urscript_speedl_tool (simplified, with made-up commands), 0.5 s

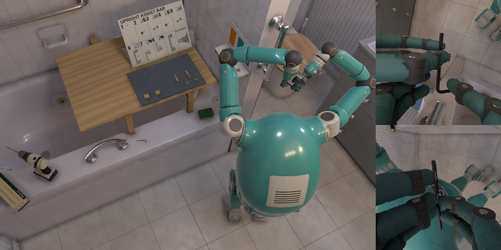R 559 1248 999, -57 69 -45, 54 73 43, 0, tips 0 -8 145, 12 7 147, -12 8 146. L 527 1229 1018, 23 95 23, -71 32 -62, 22, tips 0 20 145, 12 -19 147, -12 -19 147. Base. Camera 2329, 2 85 53, 100 -2 0

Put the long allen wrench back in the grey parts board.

right: speedl(in_tool([0.000, 0.000, 0.000, 0.00, 0.00, 0.00]), a=5)
right: rq_move(255)
right: set_thumb([0.000, 0.000, 0.000])
right: set_index([0.000, 0.000, 0.000])
right: set_middle([0.000, 0.000, 0.000])
left: speedl(in_tool([0.000, 0.000, 0.029, 0.00, 0.00, 0.00]), a=5)
left: rq_move(210)
left: set_thumb([0.000, 0.000, 0.000])
left: set_index([0.000, 0.000, 0.000])
left: set_middle([0.000, 0.000, 0.000])
set_base([0.000, 0.000, 0.000])
